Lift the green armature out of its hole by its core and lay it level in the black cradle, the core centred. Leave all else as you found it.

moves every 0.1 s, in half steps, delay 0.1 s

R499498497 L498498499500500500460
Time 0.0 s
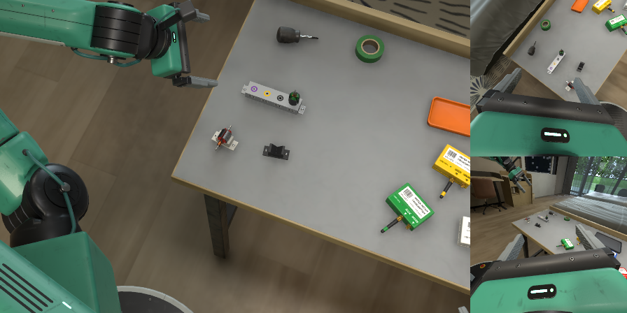C567 R568740285471515595591473532110e532799196 L488744407561573529512528405110e362698400

L509508496498496499460
L528522496496490500470
R498500499 L547540496491484499500
L561556496488480500500
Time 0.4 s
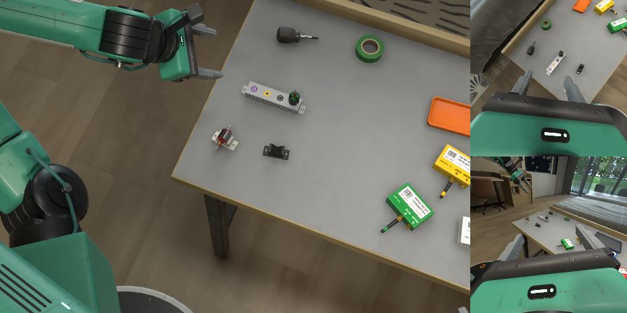C567 R568740285471515595591473532110e532799196 L494749406559574530519524405068e370697406

L569564496487476499500
L569566496487476499500
L560560495487478499500e600564570
L548550495489482498500e583578556
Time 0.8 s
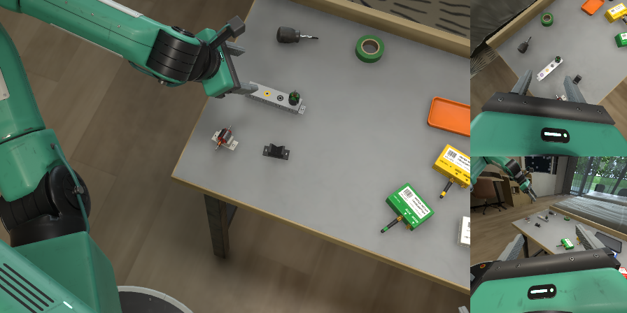C567 R569740286471515594591473532110e532799196 L508763406554578532535514407068e393706422

L538542496492484497500e567560540
L536544499492482497500e568502516
L540550499491482499500e575440497
L543556499489482498500e586430488
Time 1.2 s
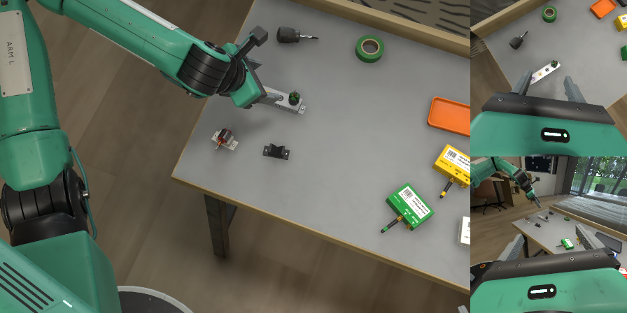C567 R568740286471515594591473532110e532799196 L517773406550580534547507412068e407708426

L539562498489484498500e582458493
L532564501489484498500
L523552505493488500500
L514536504496494500500
